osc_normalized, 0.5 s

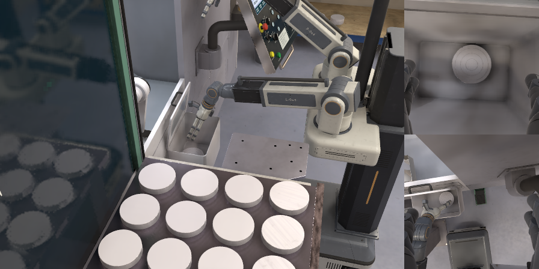R 638 -170 1220, 36 0 -93, -9 -99 -4, 126, tips 0 -75 146, 12 74 147, -12 74 147. L 650 64 730, 40 1 -92, 0 -100 0, 126, tips 0 75 145, 12 -74 147, -12 -74 147. Camera 186 1605 2043, 21 -73 -65, -97 -26 -2

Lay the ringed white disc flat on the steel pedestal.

[0.000, 0.000, 0.000, 0.000, 0.000, 0.000, -1.00, 0.000, 0.000, 0.000, 0.000, 0.000, 0.000, 0.000, 0.000, 0.000, 0.093, -0.004, -0.620, -0.005, 0.108, 0.001, -1.00, 0.000, 0.000, 0.000, 0.000, 0.000, 0.000, 0.000, 0.000, 0.000]
